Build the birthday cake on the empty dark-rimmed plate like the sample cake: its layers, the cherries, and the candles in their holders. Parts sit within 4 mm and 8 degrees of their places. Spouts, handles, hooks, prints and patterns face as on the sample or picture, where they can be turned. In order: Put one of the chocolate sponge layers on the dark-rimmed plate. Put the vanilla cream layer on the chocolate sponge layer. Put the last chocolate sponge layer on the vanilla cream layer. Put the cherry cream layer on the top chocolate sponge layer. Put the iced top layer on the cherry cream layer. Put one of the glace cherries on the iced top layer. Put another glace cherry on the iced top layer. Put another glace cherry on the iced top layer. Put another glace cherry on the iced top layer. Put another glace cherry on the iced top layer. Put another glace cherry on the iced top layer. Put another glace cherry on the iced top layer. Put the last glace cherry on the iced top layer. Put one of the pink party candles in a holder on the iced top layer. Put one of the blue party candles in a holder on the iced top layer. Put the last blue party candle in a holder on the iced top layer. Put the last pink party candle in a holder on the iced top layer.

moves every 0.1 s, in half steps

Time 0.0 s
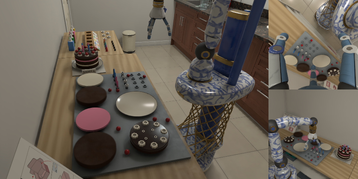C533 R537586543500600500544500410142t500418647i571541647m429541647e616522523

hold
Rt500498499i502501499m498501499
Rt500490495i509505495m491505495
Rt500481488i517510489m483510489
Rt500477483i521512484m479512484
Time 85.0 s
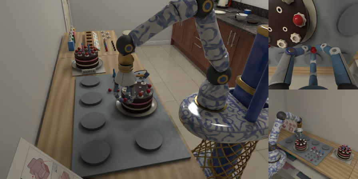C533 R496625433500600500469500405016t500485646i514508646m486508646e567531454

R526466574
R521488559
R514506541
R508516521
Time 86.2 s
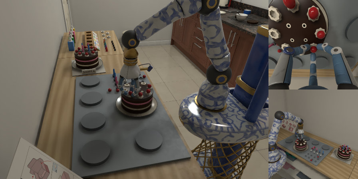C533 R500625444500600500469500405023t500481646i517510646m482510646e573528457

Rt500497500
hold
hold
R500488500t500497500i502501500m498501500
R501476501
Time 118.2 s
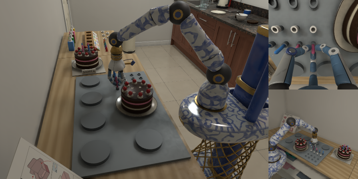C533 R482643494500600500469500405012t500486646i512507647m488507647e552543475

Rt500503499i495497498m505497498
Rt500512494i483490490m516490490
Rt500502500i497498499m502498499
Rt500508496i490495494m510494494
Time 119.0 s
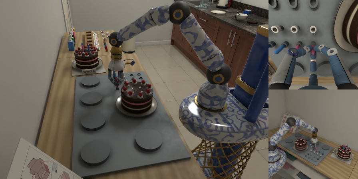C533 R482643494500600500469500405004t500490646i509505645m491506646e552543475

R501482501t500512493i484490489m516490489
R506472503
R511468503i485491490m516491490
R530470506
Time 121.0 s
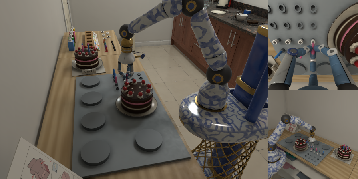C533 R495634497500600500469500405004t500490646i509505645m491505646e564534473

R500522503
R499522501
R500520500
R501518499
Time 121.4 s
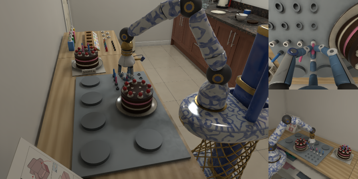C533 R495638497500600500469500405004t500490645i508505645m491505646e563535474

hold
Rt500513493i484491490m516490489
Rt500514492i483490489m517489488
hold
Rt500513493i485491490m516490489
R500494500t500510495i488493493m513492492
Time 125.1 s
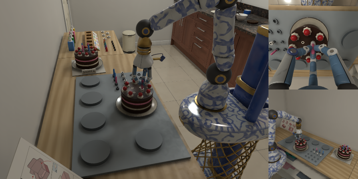C533 R514617453500600499470499405006t500489646i510505646m491505646e590523457

R500514500
R500510500
R500504500
hold
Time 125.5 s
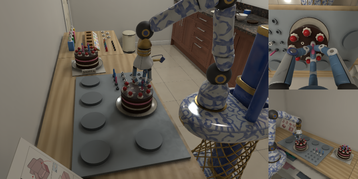C533 R514619453500600499470499405006t500489646i510505646m491505646e589523457

hold
R500500500
R500498500t500504498i497499498m503498498
R500498500t500503499i498499499m502498499
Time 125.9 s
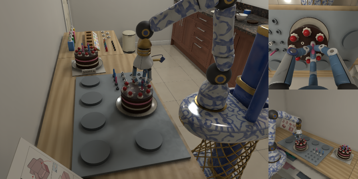C533 R514618453500600499470499405006t500489646i510505646m490505646e589523457

Rt500502499i499499499m502499499
Rt500501500i499499500m501499500
Rt500499500i500499500m500500499
Rt500499500i501500500m499500500
Rt500498500i502501500m498501500
Rt500498500i502502500m498501500
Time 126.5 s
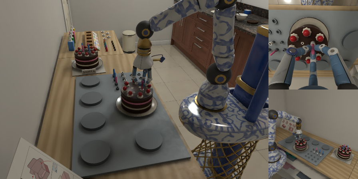C533 R514618453500600499470499405010t500486646i511506646m489506646e589523457

Rt500496500i503502500m497502500
Rt500497500i503502500m497502500
Ri503502500m497502500
Rt500499500
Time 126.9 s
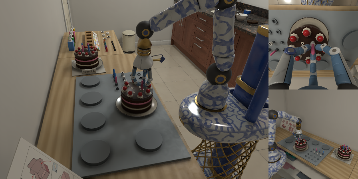C533 R514618453500600499470499405018t500483646i515508646m485508646e589523457

Rt500499500
hold
hold
hold
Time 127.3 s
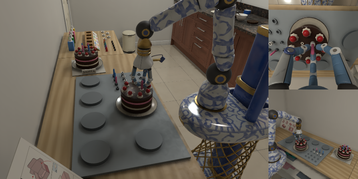C533 R514618453500600499470499405019t500482646i515509646m485509646e589523457

hold
hold
hold
hold
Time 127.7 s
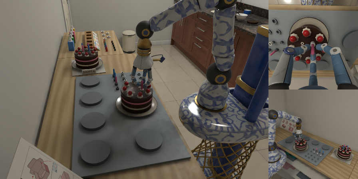C533 R514618453500600499470499405019t500482646i515509646m485509646e589523457

hold
hold
hold
hold
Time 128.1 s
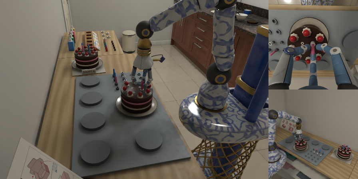C533 R514618453500600499470499405019t500482646i515509646m485509646e589523457

hold
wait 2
Rt500501500i499500500m501500500
Rt500505500i496498500m504498500
hold
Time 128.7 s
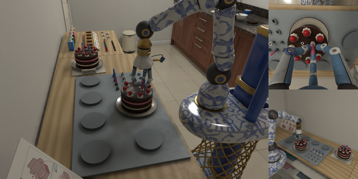C533 R514618453500600499470499405015t500485646i514508647m487508646e589523457

Rt500505500i496498500m504498500
Rt500505500i496498500m504498500
Rt500505500i496498500m504498500
Rt500499500i496497500m500499500
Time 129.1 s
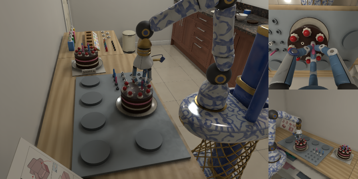C533 R514618453500600499470499405007t500489647i510506647m490507647e589523457

Rt500502498i497498498m503498498
Rt500503498
Rm504498498
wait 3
Rm502498499
Rt500502499i498499499
Rm502499499
Rt500501499i499499499m501499499
Rt500501500i499500500m501500500
Rt500499500i501500500m499500500
Rt500499500i501501500m499501500
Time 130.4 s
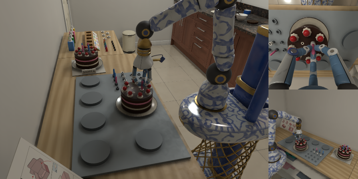C533 R514618453500600499470499405009t500488647i511506647m489507647e589523457

Rt500498500i502501500m498501500
Rt500497500i502501500m498501500
Rt500495500i504502500m496502500
hold
Ri503502500
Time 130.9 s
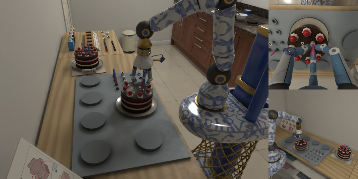C533 R514618453500600499470499405017t500483647i514508646m485508647e589523457

Rt500499500
hold
hold
hold
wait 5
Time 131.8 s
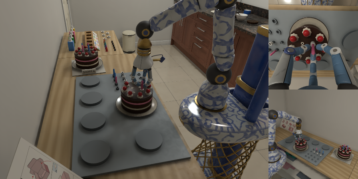C533 R514618453500600499470499405020t500482647i516509647m484509647e589523457

hold
hold
hold
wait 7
R500488500
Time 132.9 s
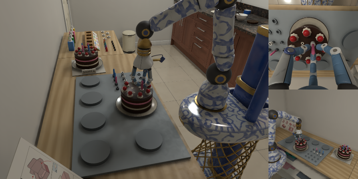C533 R514618453500600499470499405020t500482647i516509647m484509647e589523457

R500476500t500499500i501500500m499500500
R500464503
R495458509t500499500
R488466522
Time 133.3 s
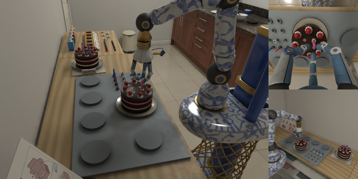C533 R514610455500600499470499405021t500481647i516509647m484509647e591522457

R478480535
R468494552
R460506569
R454518578
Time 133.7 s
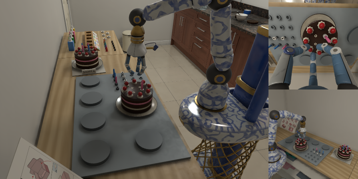C533 R506610468501600499470499405022t500481647i517509647m484509647e585524460

R451526583
R451532583
R451534583
R450536582
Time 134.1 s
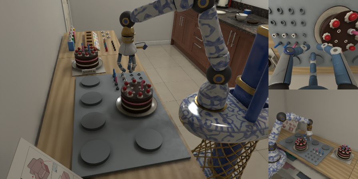C533 R497616484501600499470499405022t500481647i517509647m484509647e572529467

R451538581
R453540579
R453540579
R454540578
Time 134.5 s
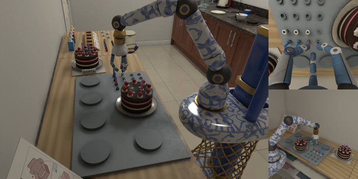C533 R485626504501600499470499405022t500481647i517509647m484509647e559538476

R457540572
R463534559
R472526547
R481518532
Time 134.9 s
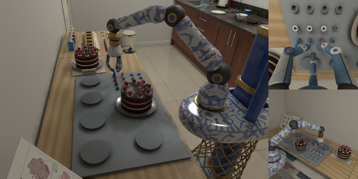C533 R478633516501600499470499405022t500481647i517509647m484509647e550548484

R488510519
R495504509
R499502501501500501500
hold
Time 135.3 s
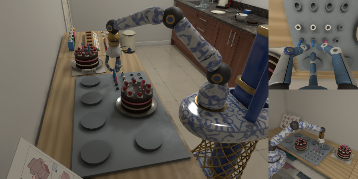C533 R477634518500600500470500405022t500481647i517509647m484509647e548550485

hold
hold
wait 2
R501508501
R501518501501502501500
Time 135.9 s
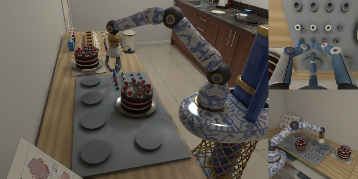C533 R477635518500600500470500405022t500481647i517509647m484509647e548550485

R500530503
R500536500
R501530501
R500516500t500503500i497499500m503499500
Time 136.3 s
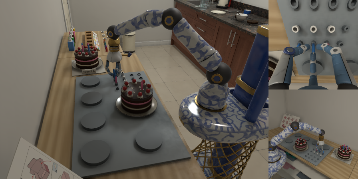C533 R477642518500600500469500405021t500481647i516509647m484509647e547551486

R500508500t500505500i496498500m505498500
R500504500t500505500i496498500
Rt500505500i495497500m505497500
Rt500503499i496498498m504498498
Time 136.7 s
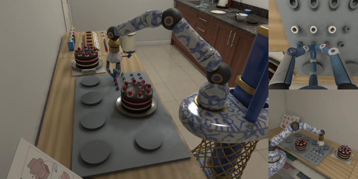C533 R477643518500600500469500405010t500488647i511506647m489507647e547552486

R500500500t500512494i485491491m515491491
Rt500502499i496498498m504498498
Rt500508496i490494494m510494494
Rt500515492i481490488m519489488
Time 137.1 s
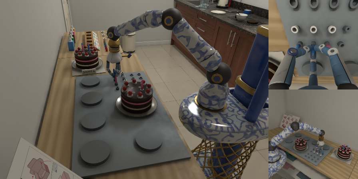C533 R477643518500600500469500405005t500490646i510505645m491505645e547552486

Rt500519489i476487483m524486483
Ri477488484m523487484
R500498500t500516491i479489486m521488485
R500492500t500515491i480489487m520489486
